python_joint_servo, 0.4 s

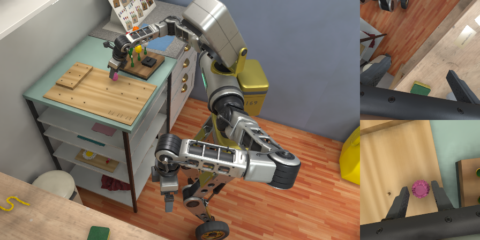R joints 67 64 -70 102 -117 83 64, 495 -362 54, 30 -16 -94, -46 -89 0, 44. L joints 28 115 -15 115 116 -94 16, 291 431 234, 0 0 -100, 0 100 0, 110. Torso joints 415. Base. Camera 342 889 1056, -11 -67 -74, -99 11 5
right.servo_j([1.171, 1.117, -1.220, 1.775, -2.050, 1.445, 1.120])
right.gripper.move(0.044)
left.servo_j([0.488, 2.007, -0.259, 2.003, 2.029, -1.638, 0.287])
left.gripper.move(0.110)
torso.move(0.415)
base.move(0.000, 0.000, 0.000)

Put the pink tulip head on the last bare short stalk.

right.servo_j([1.126, 1.109, -1.237, 1.759, -2.085, 1.389, 1.133])
